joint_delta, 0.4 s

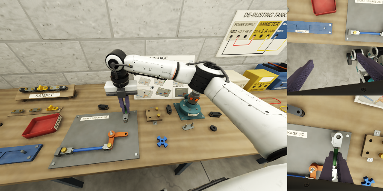R joints 88 14 -81 81 -93 98 78, 493 -35 879, 0 0 -100, -20 -98 0, 11. L joints 139 74 -105 110 114 -115 39, 340 380 1057, 0 0 -100, 0 -100 0, 128. Torso joints 282. Base. Camera 151 -25 1260, 73 -22 -65, -29 -96 0

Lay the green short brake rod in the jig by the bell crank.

R467428471429466454500489 L500500500501500500501500 B500500500
